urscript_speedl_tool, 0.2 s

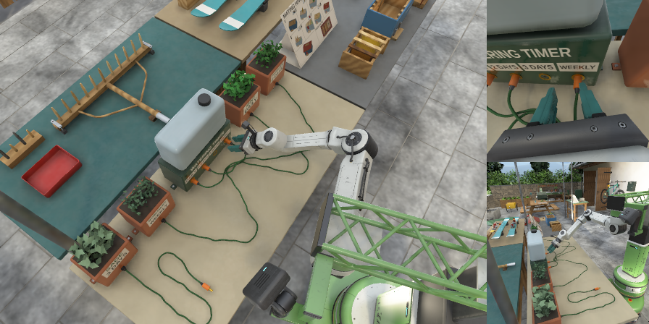R -40 1304 798, -72 63 28, 36 0 93, 42. Base. Camera 1386, 0 88 48, 100 0 0

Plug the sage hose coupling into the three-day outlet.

speedl(in_tool([-0.012, -0.132, -0.076, 1.04, 0.04, -0.87]), a=5)
rq_move(141)
set_base([0.000, 0.000, 0.00])
